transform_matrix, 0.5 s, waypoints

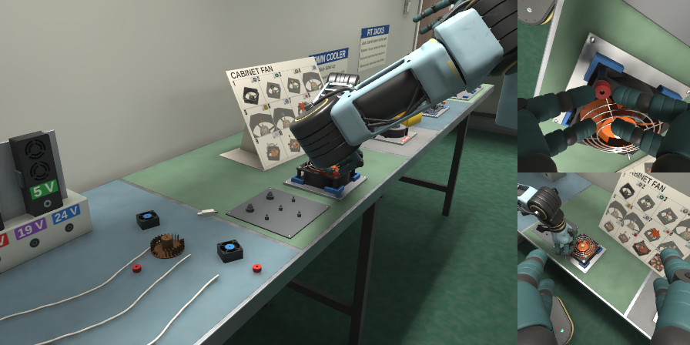R 432 -146 387, 50 63 -60, 82 -56 9, 112, tips 19 -66 131, 19 66 131, -19 66 131, -19 -66 131. L 465 117 52, 10 -9 -99, 70 71 0, 13, tips 19 15 109, 19 -15 109, -19 -15 109, -19 15 109. Base. Camera -211 831 462, 75 -53 -39, -58 -82 0
right matrix: 0.284 0.821 0.496 0.432 0.535 -0.565 0.628 -0.146 0.796 0.087 -0.599 0.387; gripper: 0.112; thumb: 0.019 -0.066 0.131; index: 0.019 0.066 0.131; middle: -0.019 0.066 0.131; ring: -0.019 -0.066 0.131
left matrix: -0.705 0.702 0.100 0.465 0.696 0.712 -0.093 0.117 -0.136 0.004 -0.991 0.052; gripper: 0.013; thumb: 0.019 0.015 0.109; index: 0.019 -0.015 0.109; middle: -0.019 -0.015 0.109; ring: -0.019 0.015 0.109
base: 0.000 0.000 0.000

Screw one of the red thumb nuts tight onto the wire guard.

right matrix: 0.283 0.820 0.497 0.433 0.540 -0.564 0.624 -0.146 0.792 0.092 -0.603 0.387
left matrix: -0.944 -0.301 0.132 0.469 -0.298 0.954 0.044 0.136 -0.139 0.003 -0.990 0.052; gripper: 0.014; thumb: 0.019 0.015 0.108; ring: -0.019 0.014 0.108
